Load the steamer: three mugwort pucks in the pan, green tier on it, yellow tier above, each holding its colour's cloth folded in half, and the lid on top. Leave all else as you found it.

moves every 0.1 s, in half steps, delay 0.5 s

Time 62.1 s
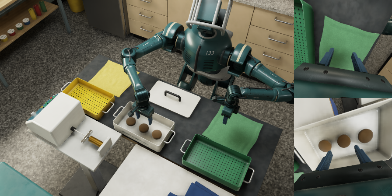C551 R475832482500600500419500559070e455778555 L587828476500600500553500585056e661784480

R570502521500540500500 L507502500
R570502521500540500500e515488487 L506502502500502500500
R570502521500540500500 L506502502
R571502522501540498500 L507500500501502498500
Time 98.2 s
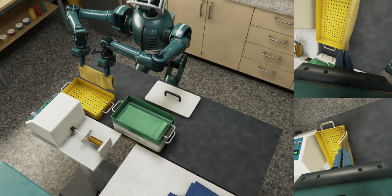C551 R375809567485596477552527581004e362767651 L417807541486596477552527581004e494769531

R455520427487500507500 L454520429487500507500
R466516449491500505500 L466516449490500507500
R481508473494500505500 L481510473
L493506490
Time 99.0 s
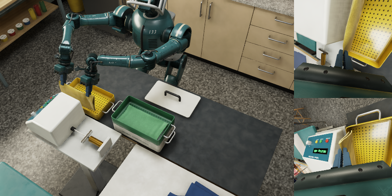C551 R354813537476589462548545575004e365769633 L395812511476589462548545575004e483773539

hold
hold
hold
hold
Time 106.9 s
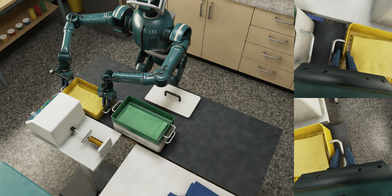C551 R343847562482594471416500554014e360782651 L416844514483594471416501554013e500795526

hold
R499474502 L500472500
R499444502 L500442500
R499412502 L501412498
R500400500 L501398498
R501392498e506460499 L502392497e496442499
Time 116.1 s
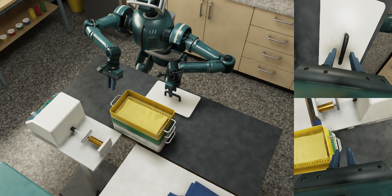C551 R429799513482594471416500554020e401755593 L518842535501600500552499585042e591788541

hold
hold
hold
hold
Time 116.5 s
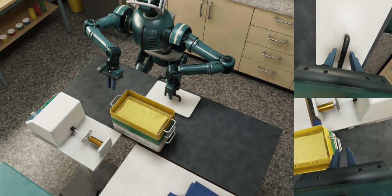C551 R429799513482594471416500554020e401755593 L518846535501600500552499585042e591789541

hold
hold
hold
L502474501
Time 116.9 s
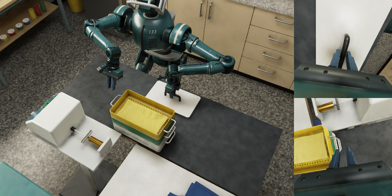C551 R429799513482594471416500554020e401755593 L518846535501600500552499585016e591789542

L502446501
L502420501
L502402501
L502394501
Re500502500 L502394501e484476485
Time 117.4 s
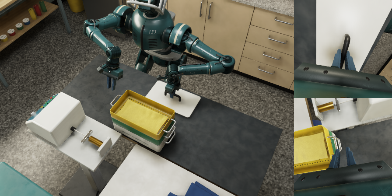C551 R429799513482594471416500554020e401755593 L518846535501600501552499585013e591789541

L503396502e482474484
L502398501498498499500e476472479
L498410499
L497426498e479470484
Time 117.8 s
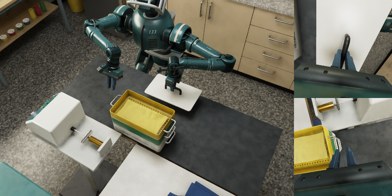C551 R429799513482594471416500554020e401755593 L518828535500600501552499585013e591787541

L495434494e485456493
L476446472e473452486
L454460445e455462473
L438478427e445462470
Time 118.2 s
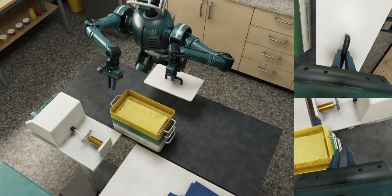C551 R429799513482594471416500554020e401755593 L518806536501600500552500586013e587782538

L434490422500502500500e446458476
L434496419e441460478
L434498419e439462481
L432500418497500500500e432468480
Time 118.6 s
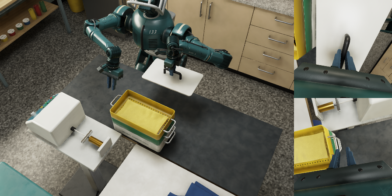C551 R429799513482594471416500554020e401755593 L515794532500600501552499585013e582773534

L432498418e426478478
L432500418e419486478
L432502418e412488480
L433506420e411496484
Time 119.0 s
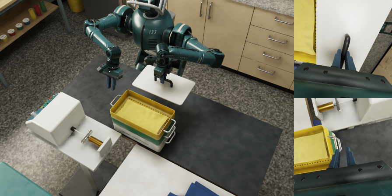C551 R429799513482594471416500554020e401755593 L501792515501600502553498585013e570765529

L436512426e413502488
L448518440500502500500e425506493
L461518452e441506498
L478512473
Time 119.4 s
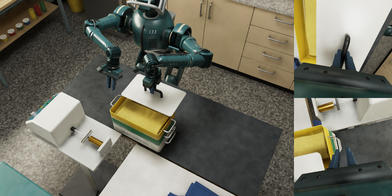C551 R429799513482594471416500554020e401755593 L487792497501600501553499585013e555760524

L492504491497500500500
hold
hold
L500508497502500501500
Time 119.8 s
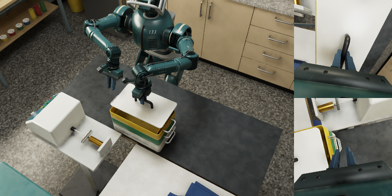C551 R429799513482594471416500554020e401755593 L475795483501600502553498585013e536760522

L499518494503500502500
L501520496
L500514500
L499512502
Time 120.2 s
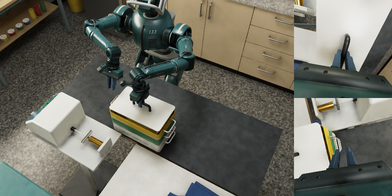C551 R429799513482594471416500554020e401755593 L473796481501600500553500585013e532760521

L499512502
L500508500
hold
hold
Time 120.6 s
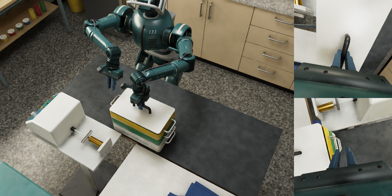C551 R429799513482594471416500554020e401755593 L473800480500600502553499585013e533762521

L500502500500500500523
hold
hold
hold
hold
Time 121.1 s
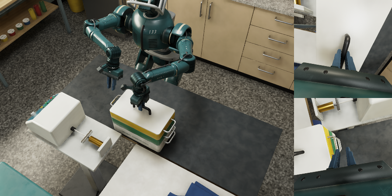C551 R429799513482594471416500554020e401755593 L473802480500600501553499585013e533763520

hold
hold
hold
R500494500 L500474500
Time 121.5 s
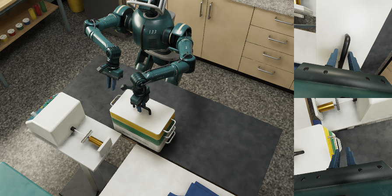C551 R429799513482594471416500554020e401755593 L473802480499600501553499585036e533764520

R498486503 L503448502
R492484514 L511436519
R484486528 L525442537
R475490542 L539452558e557474511
R467494553500500500540 L548464575501500498524e574466519
R465496559 L552470580e577472521
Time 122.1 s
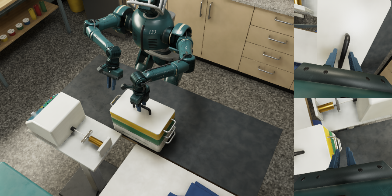C551 R429798513482594471416500553020e401755594 L473797480499600501553499585036e532761521

R466498557 L552472580e573478523
R467498553 L550474576e566478526
R469498550 L545474573e557484524
R475498539 L534480557e542494517
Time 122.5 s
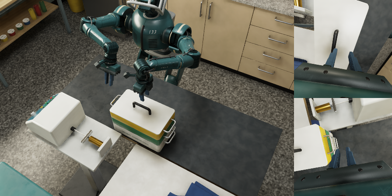C551 R425796520482594471415500553020e396753598 L479787489499600501553499585036e539757523

R484500528 L527486541e531492516
R492500514 L514492521e517492511
hold
hold
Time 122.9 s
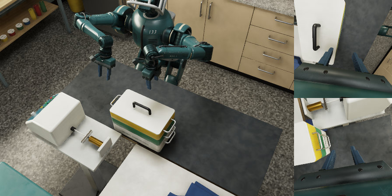C551 R418795532482594471415501553052e386753608 L490781506500600501554499584060e555752528

hold
R500500500
hold
hold
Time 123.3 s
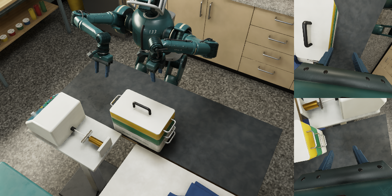C551 R415795537482594471415501553060e381752614 L494778514500600502554499584060e562750531

hold
hold
hold
hold
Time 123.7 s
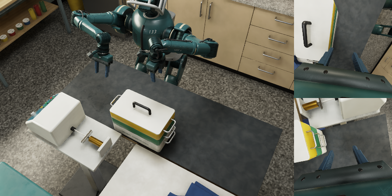C551 R415795537482594471416501553060e381752613 L494778513500600502554498584060e561750531

hold
hold
hold
hold
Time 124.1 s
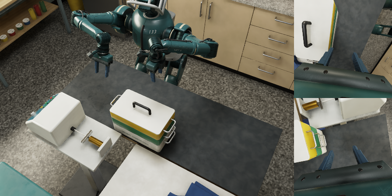C551 R415795537482594471416501553060e381752613 L494778513500600502554498584060e561750531

hold
hold
hold
hold
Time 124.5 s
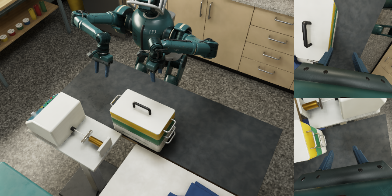C551 R415795537482594471416501553060e381752613 L494778513500600502554498584060e561750531

done
